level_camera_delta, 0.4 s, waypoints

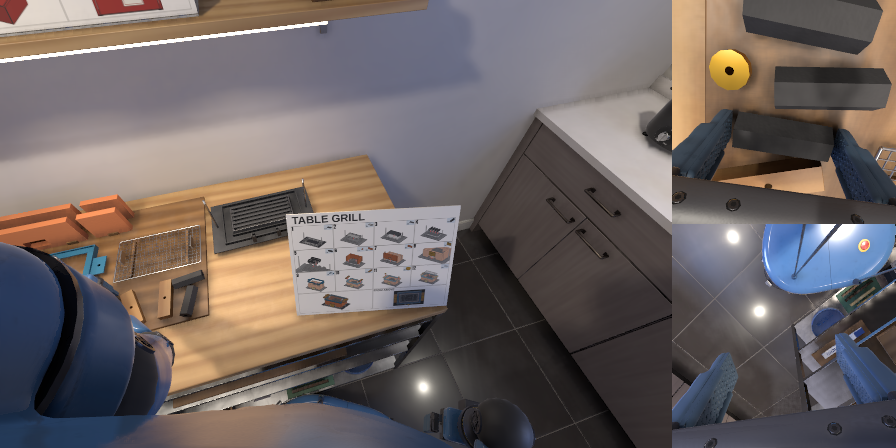R 242 749 16, 0 100 0, -97 0 23, 94. L -615 790 284, 0 100 0, -28 0 96, 94. Base. Camera 1679, 0 81 59, 100 0 0

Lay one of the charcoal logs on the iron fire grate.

R500500500500500499500 L500500500500500499481 B500500500
